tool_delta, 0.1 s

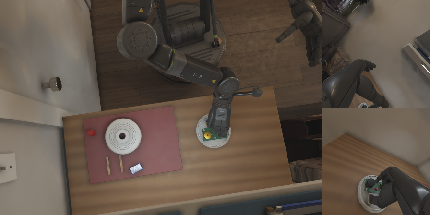R 228 953 57, 13 98 -11, -14 -9 -99, 24, tips 15 19 124, 15 74 126, 7 43 74, -10 40 66, -21 39 60. L 375 665 246, -52 5 -85, -85 -4 52, 96, tips 15 12 123, 21 -106 124, 4 -106 125, -13 -107 122, -28 -104 102. Base. Camera 1826, 0 99 13, 100 0 0

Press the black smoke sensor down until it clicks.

R506495506498492500501t500500500m500500500r500500500l500500500 L500499500500500500500
